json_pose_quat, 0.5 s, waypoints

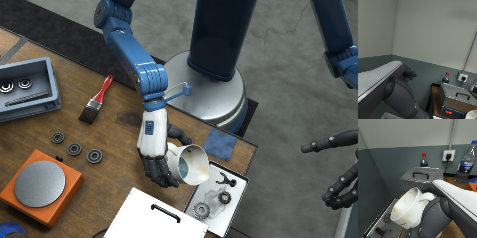R 802 207 996, -5 60 -79, 100 3 -4, 104, tips 21 6 177, 30 131 178, 5 131 178, -18 129 172, -39 129 154. L 721 552 1162, 56 -57 -60, -82 -50 -29, 136, tips 21 15 175, 30 -148 177, 6 -149 178, -18 -150 173, -40 -147 146. Camera 1229 333 2029, -47 -17 -86, -45 89 7
{"right": {"position": [0.802, 0.207, 0.996], "rotation": [0.241, -0.663, -0.677, -0.210], "gripper": 0.104, "thumb": [0.021, 0.006, 0.177], "index": [0.030, 0.131, 0.178], "middle": [0.005, 0.131, 0.178], "ring": [-0.018, 0.129, 0.172], "little": [-0.039, 0.129, 0.154]}, "left": {"position": [0.721, 0.552, 1.162], "rotation": [0.094, 0.748, -0.491, 0.436], "gripper": 0.136, "thumb": [0.021, 0.015, 0.175], "index": [0.030, -0.148, 0.177], "middle": [0.006, -0.149, 0.178], "ring": [-0.018, -0.150, 0.173], "little": [-0.040, -0.147, 0.146]}}

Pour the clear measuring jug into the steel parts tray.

{"right": {"position": [0.799, 0.212, 0.988], "rotation": [0.151, -0.689, -0.697, -0.131], "gripper": 0.089, "thumb": [0.022, 0.048, 0.173], "index": [0.029, 0.109, 0.179], "middle": [0.006, 0.118, 0.177], "ring": [-0.017, 0.122, 0.172], "little": [-0.039, 0.130, 0.154]}, "left": {"rotation": [0.094, 0.748, -0.492, 0.436]}}
